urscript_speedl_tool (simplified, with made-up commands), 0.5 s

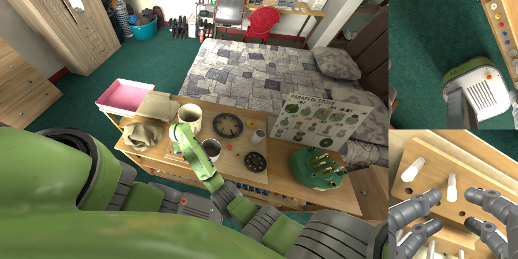R -63 697 302, -3 99 13, -97 0 -26, 23, tips 18 -19 147, 18 20 147, -18 20 147, -18 -20 146. L -494 726 117, 0 100 0, 70 0 71, 126, tips 18 74 147, 18 -74 147, -18 -74 147, -18 74 147. Base. Camera 784, 0 85 53, 100 0 0

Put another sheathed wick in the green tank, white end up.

right: speedl(in_tool([-0.001, -0.002, 0.003, 0.00, 0.00, 0.00]), a=5)
right: rq_move(245)
right: set_thumb([0.000, 0.016, 0.000])
right: set_index([0.000, -0.014, 0.000])
right: set_middle([0.000, -0.014, 0.000])
right: set_ring([0.000, 0.014, 0.000])
left: speedl(in_tool([0.000, 0.000, 0.000, 0.00, 0.00, 0.00]), a=5)
left: rq_move(0)
left: set_thumb([0.000, 0.000, 0.000])
left: set_index([0.000, 0.000, 0.000])
left: set_middle([0.000, 0.000, 0.000])
left: set_ring([0.000, 0.000, 0.000])
set_base([0.000, 0.000, 0.000])
